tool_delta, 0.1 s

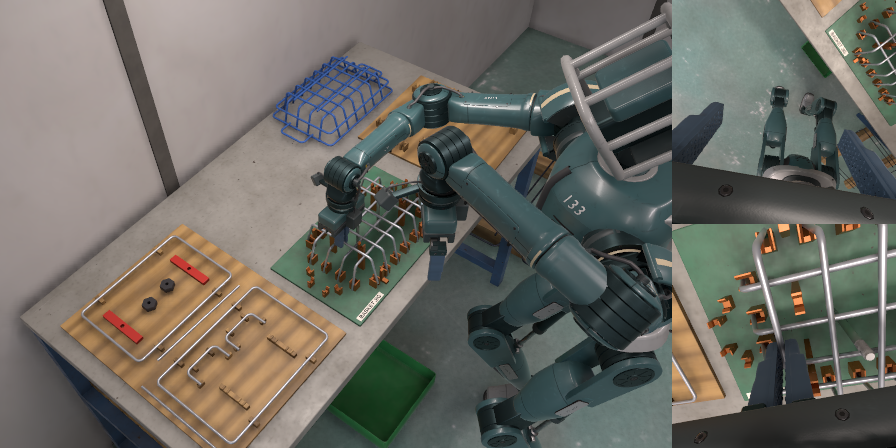R -21 1186 947, -3 100 -3, 61 5 79, 5. L 135 861 676, 0 100 0, 3 0 100, 110. Base. Camera 1290, -2 77 64, 100 3 0

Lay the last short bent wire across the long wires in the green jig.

R501501508500500500495 L500500500 B500500500
